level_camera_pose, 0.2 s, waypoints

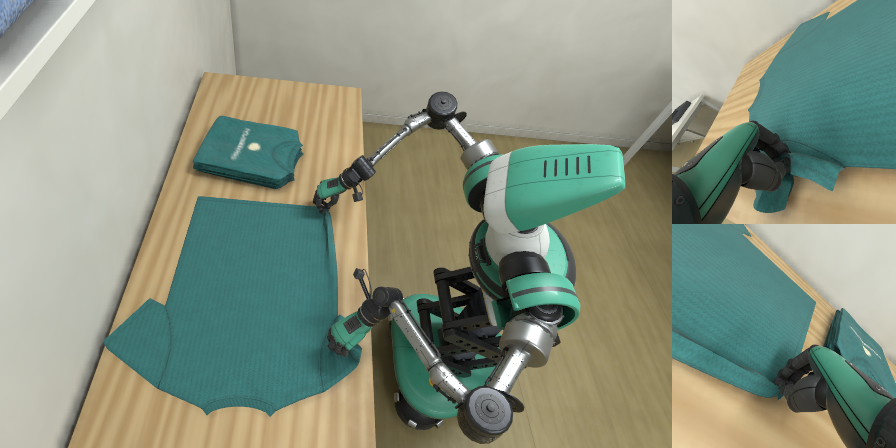R 87 1111 927, 1 100 0, -100 1 0, 0, tips 16 54 119, 23 57 126, 3 57 125, -12 49 122, -28 51 109. L 133 1111 455, 0 100 0, 87 0 50, 0, tips 17 -51 119, 22 -62 127, 4 -55 125, -13 -50 122, -27 -53 109. Base. Camera 1134, 9 79 61, 99 -11 0
R522778482501600500400501500000t500500500i500500500m500500500r500500500l500500500 L533778364500600500587500550000t500500500i500500500m500500500r500500500l500500500 B500500500

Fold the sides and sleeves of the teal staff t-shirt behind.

Rt505525483i496474487m501487493 Lt503474483i498528487m501512494l499499500
